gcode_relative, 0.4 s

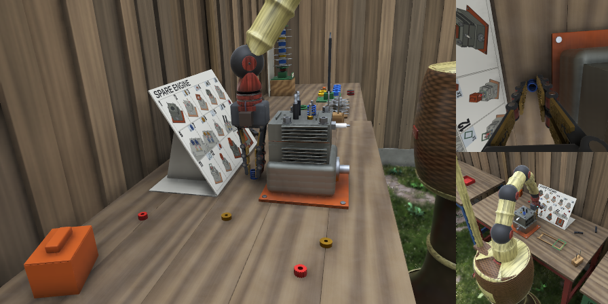R 630 254 32, -1 0 -100, -100 3 1, 20. Base. Camera 405 1088 381, 31 -89 -33, -95 -31 -7

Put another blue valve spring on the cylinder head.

G91 G1 X-0.5 Y-0.2 Z22.3 A0.2 B-0.2 C-1.9 S15.0
